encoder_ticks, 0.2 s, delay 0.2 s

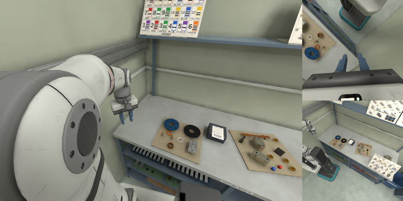R joints 74 -10 123 1 66 -26, 149 -311 365, 1 0 -100, 75 66 1, 31. Torso joints 592. Base. Head -77 36. Camera -57 65 780, 18 -79 -58, -98 -22 0
2895,1939,3453,2054,2802,1751,31,592,0,0,2048,1168,2455

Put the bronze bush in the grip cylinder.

3057,2059,3490,2049,2646,1921,0,592,0,0,2048,1168,2455
